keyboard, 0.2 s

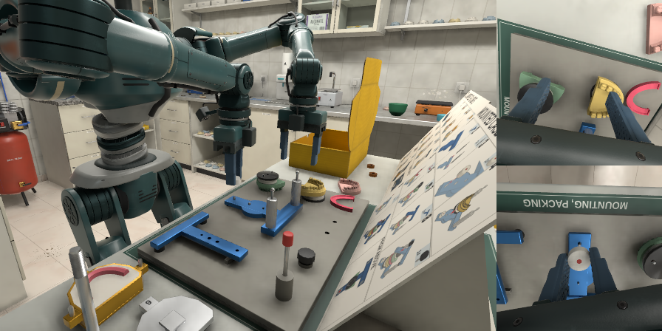R -27 231 577, 0 100 0, 32 0 95, 26. L 134 215 681, 0 100 0, 85 0 -53, 72. Base. Camera 317, 1 33 94, 100 -2 0

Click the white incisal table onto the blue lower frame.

R> f13 x26
